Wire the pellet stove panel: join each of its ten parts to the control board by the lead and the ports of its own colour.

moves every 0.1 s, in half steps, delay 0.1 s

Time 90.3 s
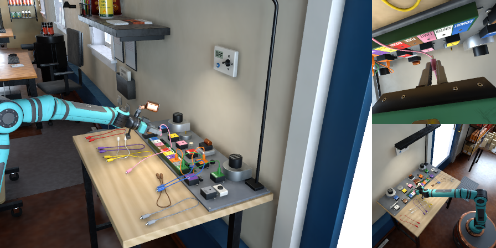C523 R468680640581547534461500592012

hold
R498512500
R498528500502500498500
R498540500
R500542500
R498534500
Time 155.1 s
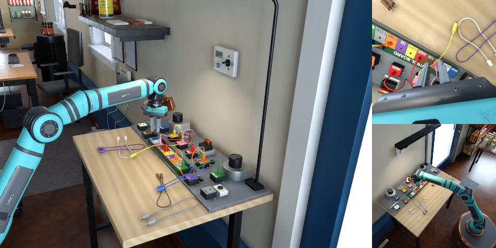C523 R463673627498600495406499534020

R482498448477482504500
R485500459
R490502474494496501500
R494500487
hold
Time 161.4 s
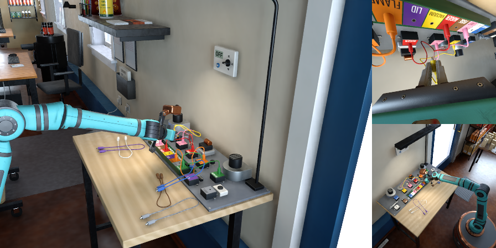C523 R486676616541546579411501546012

R481514493
hold
hold
hold
hold
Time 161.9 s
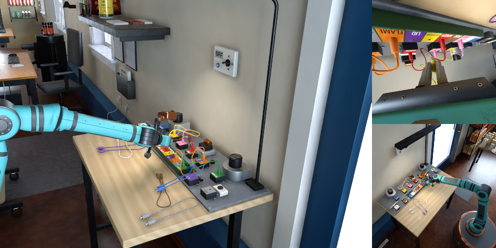C523 R482680615541547579411501546012

hold
hold
R496496501
hold
hold
R498496500
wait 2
R498514500502500500500
R496530499
R496542499
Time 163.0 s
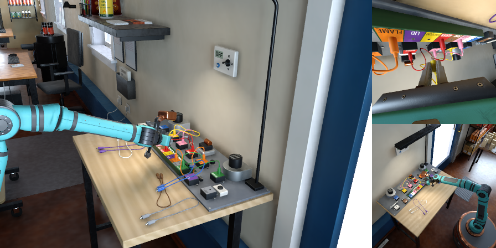C523 R482681615541546579411501546012

R496540499
R496534497
R498528498
R498518500
R498512500
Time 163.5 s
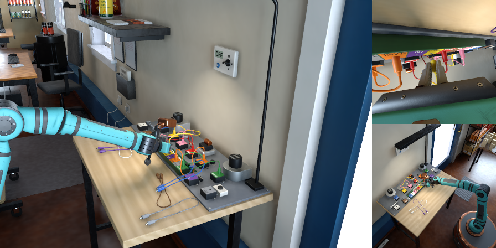C523 R481689615540546579411500546012

R498510500
R498508500
R498506500
hold
hold
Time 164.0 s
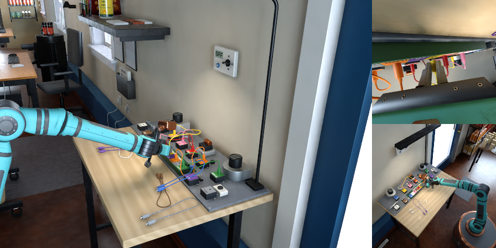C523 R482692615540546579411500545012

hold
R498508500
R498512502
R500518502
R500518502
R500516502
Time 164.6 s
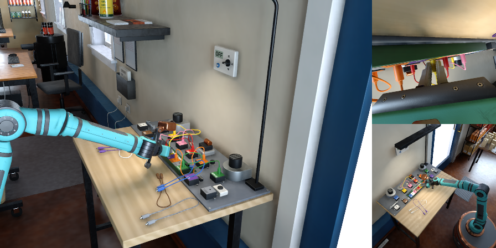C523 R482693615541545579411500546012

hold
R498504500
R498496500
R498494500
hold
R498494500500500500500
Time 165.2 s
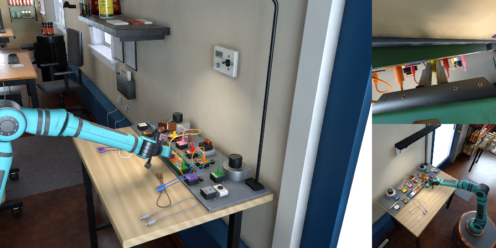C523 R482693615540546579411500545012

hold
hold
R498494500502500500510
R498494500502500500508
hold
hold
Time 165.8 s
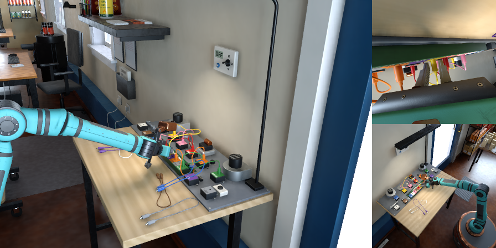C523 R482693615540546579411499545020

R496494497
R490482486
R487468469498500500500
R485458447491504503500
R489456431485510508500
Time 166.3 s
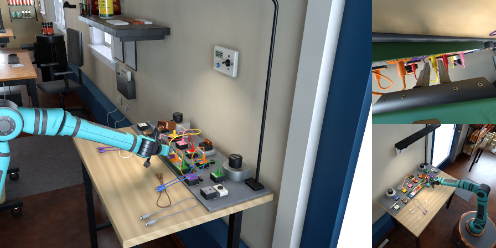C523 R481690612540547579411499545020

R494466428478516512500
R497480431471520517500
R501492433466524521500
R503496432463526524500
R504498428463528526500
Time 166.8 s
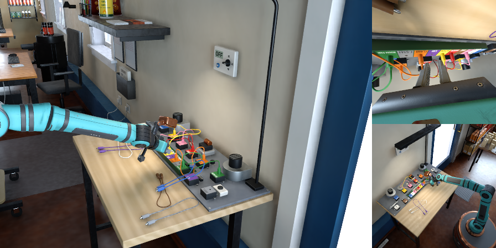C523 R480685597542565563417499556020

R504504426461530528500
R505506424462530530500
R507508422462530532500
R507510422464530534500
R507512422465530537500
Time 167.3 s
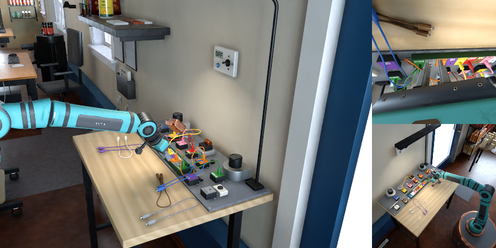C523 R481687582537585537430499571020

R505514424469530539500
R505516424471528540500
R504516426473528542500
R504518428473528542500
R504520428474528544500
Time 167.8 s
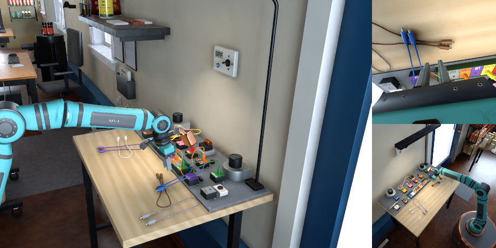C523 R482690566515598510448499585020

R504522428479528543500
R503524432484524538500
R501526435487518530500
R498524451493510519500
R497520469
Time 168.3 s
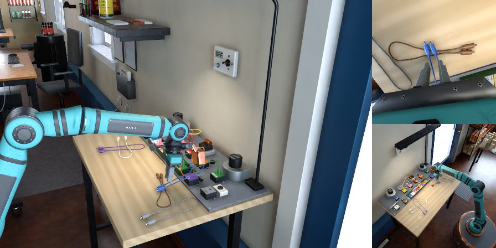C523 R484696549484599495466500594020

R496510485
hold
hold
R498498500
hold
R494498499500500500488
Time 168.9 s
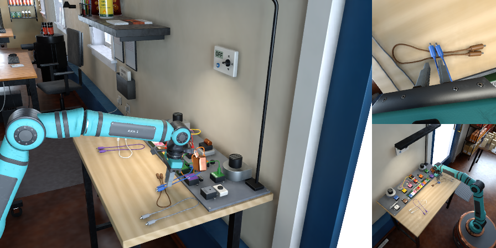C523 R484698546482598494467499594020

R471498491500494498500
R444498481498488498500
R426504471499484496500
R426512471501484496500
R447520479
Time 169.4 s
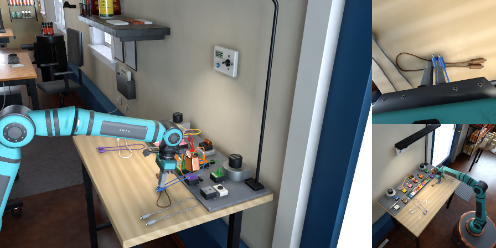C523 R475699543484598493461500592007

R471522489
R490520498
R496518501
R498512502
R498508500500500500493
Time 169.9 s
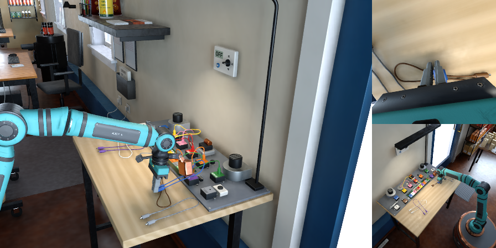C523 R470704541485599493458500591007

hold
hold
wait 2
R492492497
R487484494
R472482485
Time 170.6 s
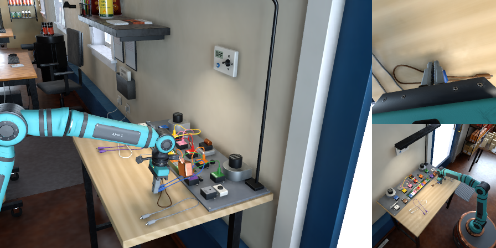C523 R470705541485599493458500591004

R459484477
R443490468
R435494463
R437500465
R446504471
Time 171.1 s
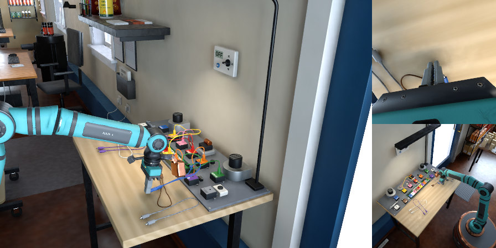C523 R461702536485599493458500591004

R465508480
R480508488500500500510
R491508494500500500507
hold
hold
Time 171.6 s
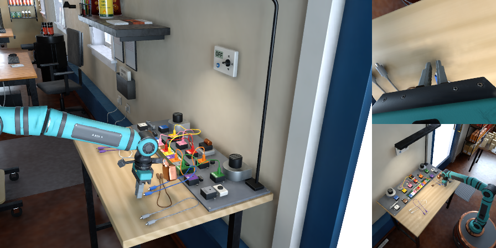C523 R454704532485599493458500591011

R498496500
R498486502
R500472502498500502510
R517462509491500515500
R537460518485500530500
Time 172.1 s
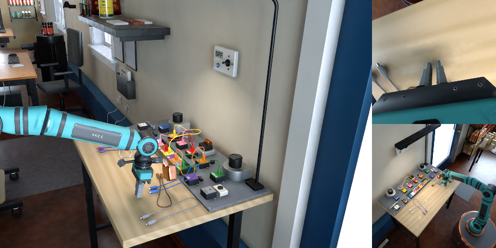C523 R454703532484599493458500591015

R556472528481500539500
R560482530481500541500
R541490523487500530500
R520494514493500517500
hold
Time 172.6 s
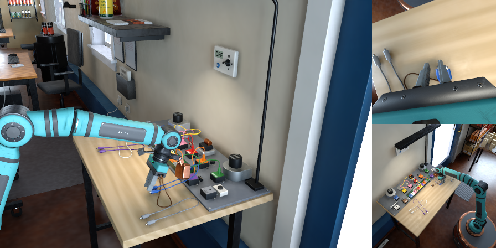C523 R464698537462591482458500591021

hold
hold
R498498500
hold
R504494503501500496500
R517490509504502490500
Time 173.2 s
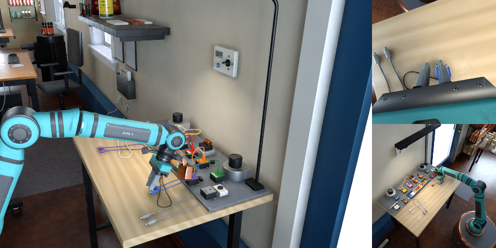C523 R465697538459589481458500591021

R532488517509504481500
R543488523513506470500
R543494523514506468500
R531506519510504475500
R518514513506502487500
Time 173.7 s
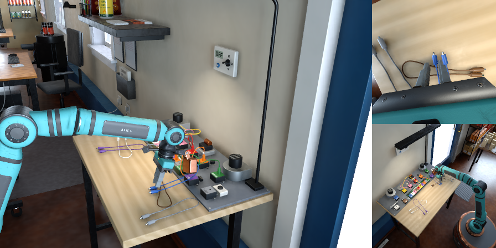C523 R473696542474596489461500592021

R509512506
R502504502
hold
hold
R485504493500502500500
R474512487500502502500
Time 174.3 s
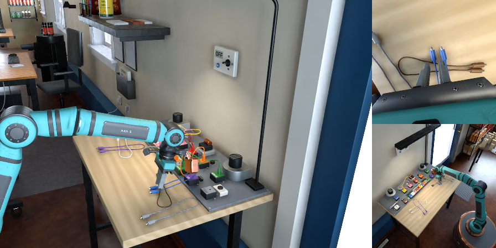C523 R474698543477597491461500592021

R470522487
R473528489500502502500
R483526493
R488518496
R494508497
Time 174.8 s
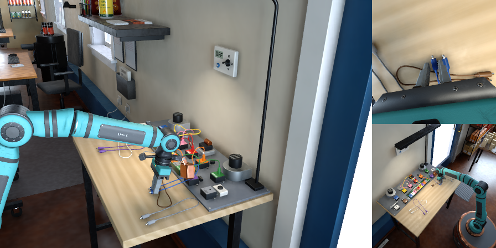C523 R470704541476597491463500593021

hold
R498498500
R498498500500500500479
hold
hold
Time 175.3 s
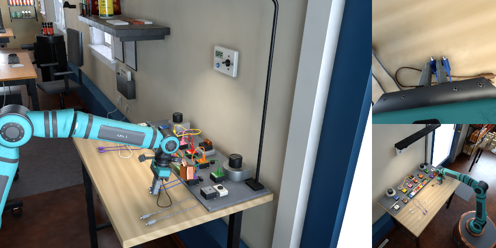C523 R469705540476597491463500593013

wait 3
R498474500
R500448500501500496500
R506414503504500487500
R513392506508500475500
R526376513515500462500
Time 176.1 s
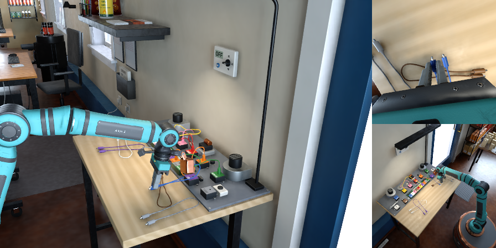C523 R470698541478597491463500593012

R538368516520500453500
R551368521523500447500
R559370522524500443500
R565372525524500443500
R568374528524498443500
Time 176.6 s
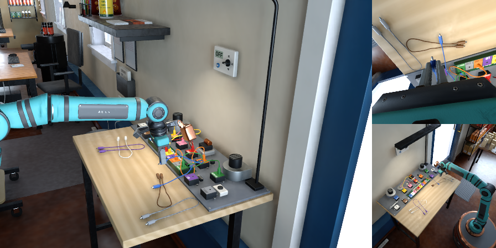C523 R480668545515599506463500593012

R568374528524498443500
R567374525524498443500
R561370524524500443500
R557368522524500443500
R551370521524500443500
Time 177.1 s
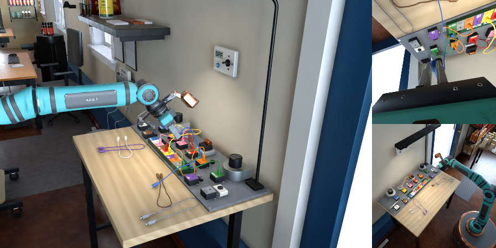C523 R495641550553582522462500593012

R546374518523500445500
R540376515521500447500
R538378515521500449500
R534378514520498451500
R533376512520498453500
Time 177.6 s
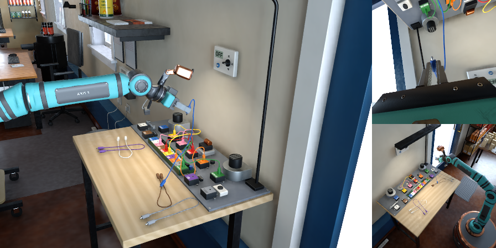C523 R504617553578554532462500593012

R527376511516498462500
R525378510513500474500
R523382510
R523384510
R523386508
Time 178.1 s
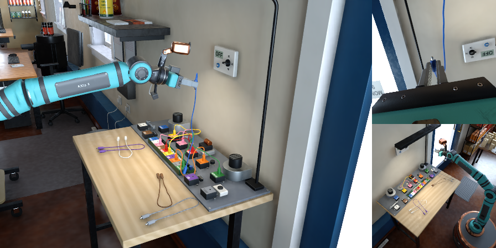C523 R511591556588530537461500592012

R521386508500500498500
R521386508
R519388507
R515402507
R511422506
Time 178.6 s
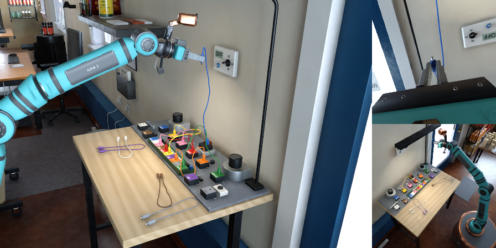C523 R517565558588530537461500592012

R507446505
R504464503
hold
hold
hold
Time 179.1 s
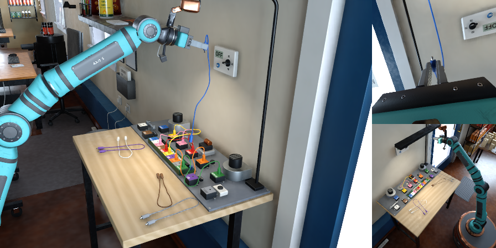C523 R519556559588529537461500592012

hold
hold
hold
hold
hold
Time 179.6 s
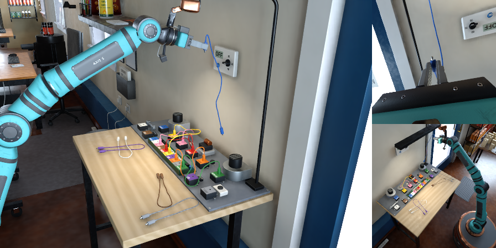C523 R519556559588529537461500592012

R492496499
R474496500
R450498498
R416500496
R386502493
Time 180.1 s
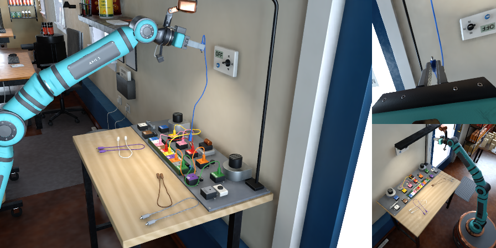C523 R514556559588529537461500592012

R363508495
R346514496
R342524498
R340530499
R342538500
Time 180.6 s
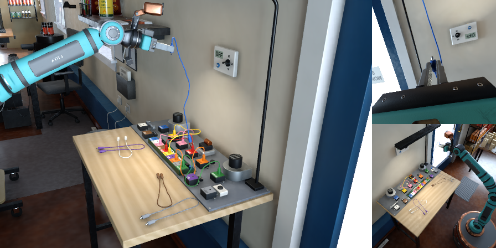C523 R484559558588528537462500592012

R345544504
R347554507
R353562508
R359574509
R365582510
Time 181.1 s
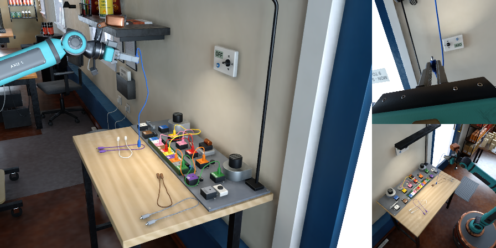C523 R454569559589529537462500592012

R376598512
R390612514
R413628514
R433640513
R461648516500500500500
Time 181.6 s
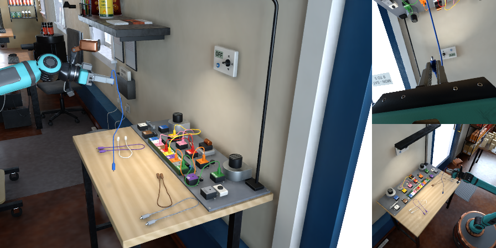C523 R427594563589528537462500592012

R486650524
R509646544
R523634569
R533618593
R540602610
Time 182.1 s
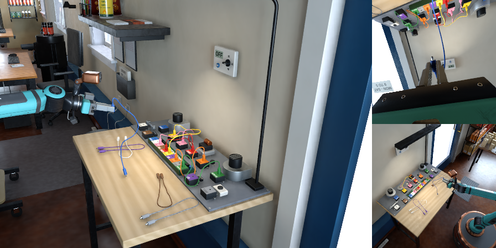C523 R427626572589528537462500592012

R545586621
R547574630500498500500
R548562634
R550556638
R550552638
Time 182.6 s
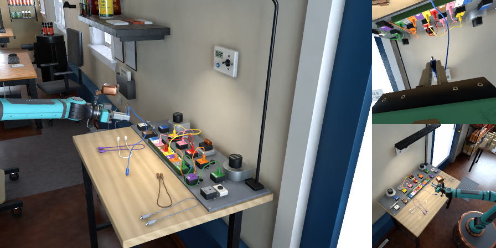C523 R437644599588529537461500592012

R550552638
R550552638
R552554637
R550558636
R550562634
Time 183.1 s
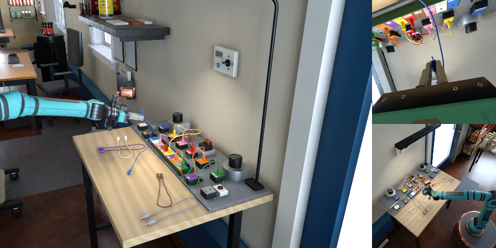C523 R448655626588529537461500592012

R547572628
R543582617
R532584588
R521578556
R510556526
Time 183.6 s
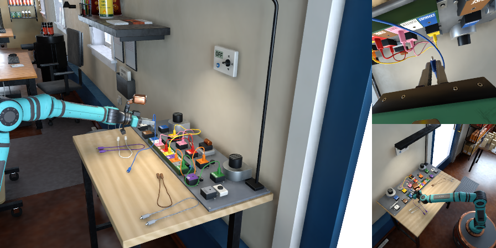C523 R459673655588529537461500592012

R503538509
R500518500
hold
hold
hold
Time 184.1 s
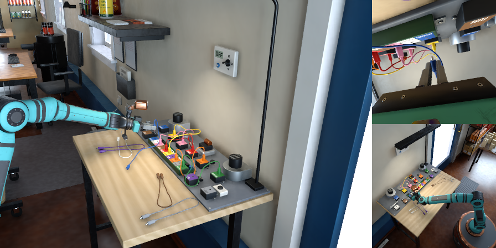C523 R460680657588528537461500592012

hold
hold
R500496498
R503496496
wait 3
R498514498
R498528498502500500500
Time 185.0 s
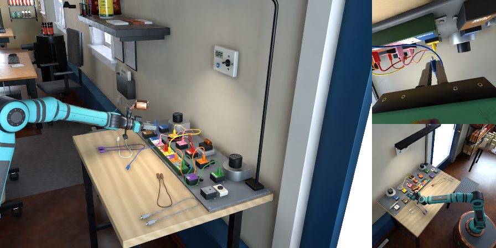C523 R460680657588529537461500592012

R498542498
R498542498
R498536498
R500526498
R500518498
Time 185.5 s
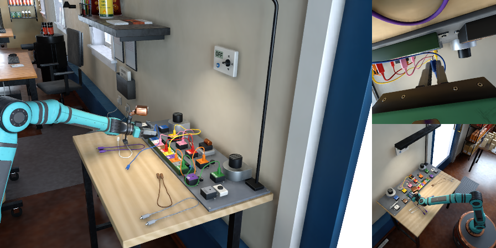C523 R460688657588528537461500592012

R500514498
R498510498
R498508498
R498506498
R498504498500500502500
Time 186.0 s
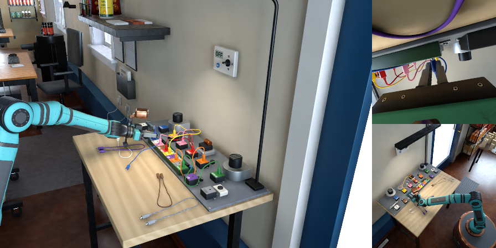C523 R460691657588528537461500592012

hold
hold
hold
R498508498
R498514498
R500520498
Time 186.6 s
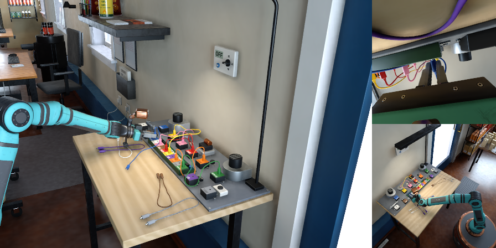C523 R460692657588528537461499592012

R500520498
R500518498
hold
R500504498
R500494498
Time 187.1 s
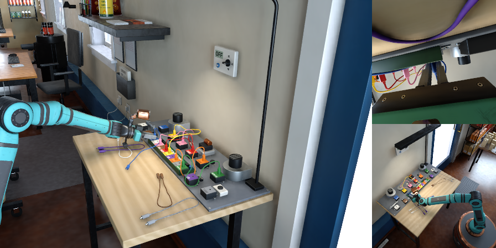C523 R460694657585534540458499591013

R500498500500502498500
hold
R500498500500500498500
hold
R502500500500498502500
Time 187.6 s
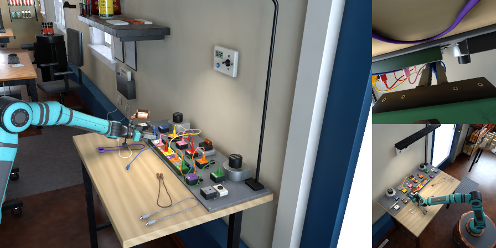C523 R459694656586533539459499591013

R502498500
hold
hold
R502500500501504496500
R504502501504506490500
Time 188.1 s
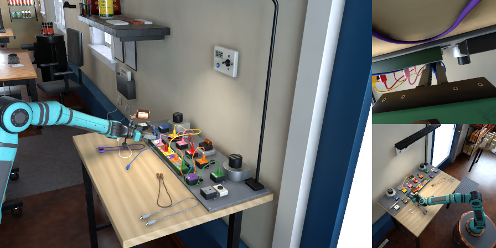C523 R459694656586533540458499591012

R504506501504506490500
R504510501
hold
hold
R498498500500500498500
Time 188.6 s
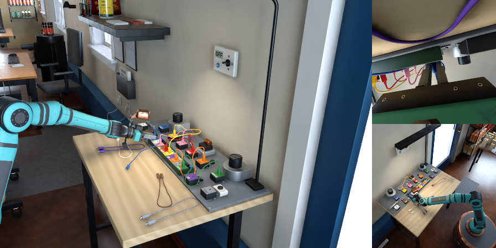C523 R459694656585534540458500591013

hold
R500498500500500500500
hold
hold
R498504498503504492500
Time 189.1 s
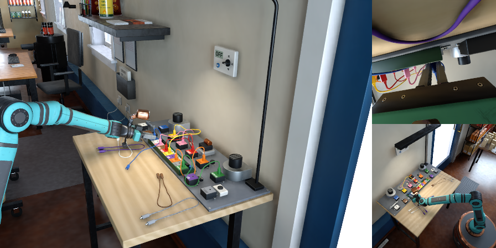C523 R459694656586533539459500591012

R498508498506506491500
R498510498506508487500
R500512498
R506512501
hold
